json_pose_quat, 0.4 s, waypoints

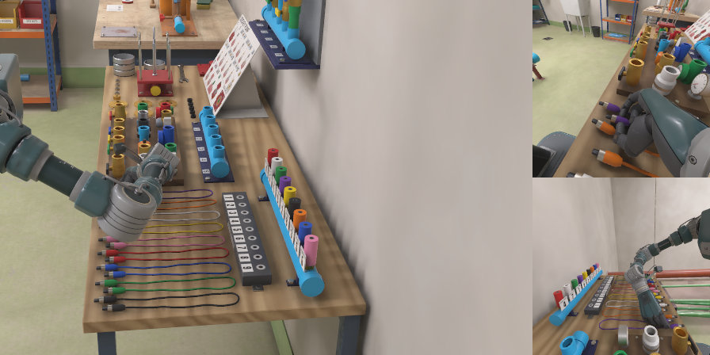R 325 152 0, -51 1 -86, 3 100 0, 1, tips 18 35 106, 20 58 109, 6 44 66, -10 40 59, -21 40 54. Base. Camera 369 -1564 915, 18 88 -44, 98 -18 5
{"arm": {"position": [0.325, 0.152, 0.000], "rotation": [0.264, -0.013, -0.965, -0.002], "gripper": 0.001, "thumb": [0.018, 0.035, 0.106], "index": [0.020, 0.058, 0.109], "middle": [0.006, 0.044, 0.066], "ring": [-0.010, 0.040, 0.059], "little": [-0.021, 0.040, 0.054]}, "base": [0.000, 0.000, 0.000]}

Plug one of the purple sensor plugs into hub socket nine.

{"arm": {"position": [0.325, 0.151, -0.002], "gripper": 0.000, "thumb": [0.021, 0.060, 0.089], "index": [0.024, 0.034, 0.090], "middle": [0.006, 0.044, 0.063], "ring": [-0.010, 0.042, 0.056], "little": [-0.021, 0.041, 0.052]}}
